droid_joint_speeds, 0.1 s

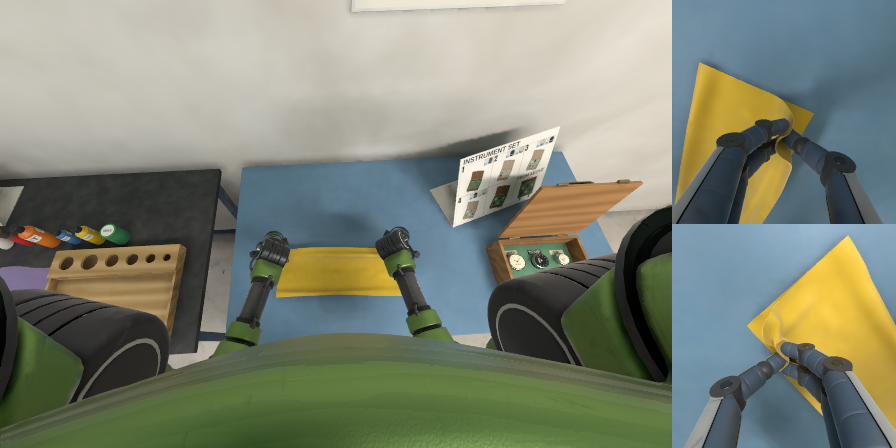R joints -10 -19 99 -35 -56 -118, 379 -223 71, 0 0 -100, -78 62 0, 0, tips 0 -6 145, 12 5 147, -12 3 146. L joints -15 -18 98 -26 -48 -137, 391 172 69, 0 0 -100, 96 27 -1, 0, tips 0 5 145, 12 -3 145, -12 -4 147. Torso joints 816. Base. Head -4 66. Camera 92 -4 998, 41 -3 -91, -7 -100 0

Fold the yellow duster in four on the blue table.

[0.02, 0.13, -0.38, -0.10, 0.21, 0.16, 1.00, 0.000, 0.000, 0.000, 0.000, 0.000, 0.000, 0.000, 0.000, 0.000, 0.01, 0.17, -0.43, -0.12, 0.24, 0.16, 1.00, 0.000, 0.000, 0.000, 0.000, 0.000, 0.000, 0.000, 0.000, 0.000, 0.000, 0.000, 0.000, 0.00, 0.00, 0.00]
